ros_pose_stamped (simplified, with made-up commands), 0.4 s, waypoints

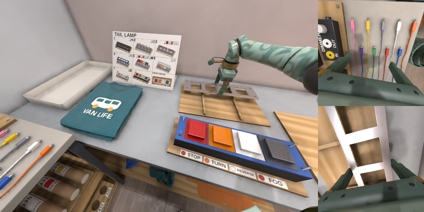R 632 -472 828, 0 0 -100, 89 -45 0, 107. L 425 444 940, 0 0 -100, -66 -75 0, 110. Base. Head -14 46. Camera 233 -20 1189, 68 -17 -72, -25 -97 0
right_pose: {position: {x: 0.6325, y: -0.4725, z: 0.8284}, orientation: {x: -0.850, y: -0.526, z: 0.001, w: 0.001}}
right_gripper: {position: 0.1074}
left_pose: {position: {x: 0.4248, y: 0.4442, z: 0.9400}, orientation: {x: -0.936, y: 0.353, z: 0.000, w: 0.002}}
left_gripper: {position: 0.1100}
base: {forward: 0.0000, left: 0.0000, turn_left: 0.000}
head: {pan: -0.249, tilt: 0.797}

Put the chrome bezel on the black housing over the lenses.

right_pose: {position: {x: 0.6321, y: -0.4723, z: 0.8691}, orientation: {x: -0.850, y: -0.526, z: 0.001, w: 0.000}}
right_gripper: {position: 0.0985}
left_pose: {position: {x: 0.4246, y: 0.4445, z: 0.9399}, orientation: {x: -0.936, y: 0.353, z: -0.001, w: 0.002}}
base: {forward: -0.0006, left: -0.0011, turn_left: -0.002}
